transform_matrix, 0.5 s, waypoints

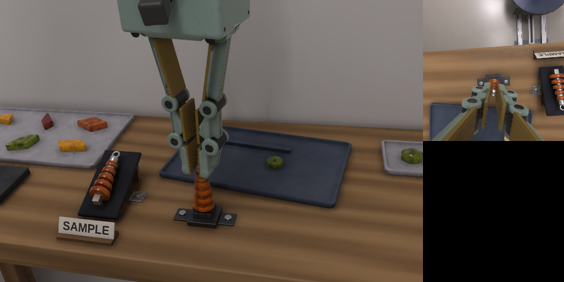R 598 -381 952, 0 0 -100, 21 98 0, 11. Camera 129 -532 1256, 83 24 -50, 23 -97 -7
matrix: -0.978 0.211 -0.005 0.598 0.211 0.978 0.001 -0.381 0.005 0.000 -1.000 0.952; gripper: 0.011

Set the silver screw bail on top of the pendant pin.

matrix: -0.929 0.369 -0.006 0.599 0.369 0.929 0.000 -0.381 0.005 -0.002 -1.000 0.952; gripper: 0.026
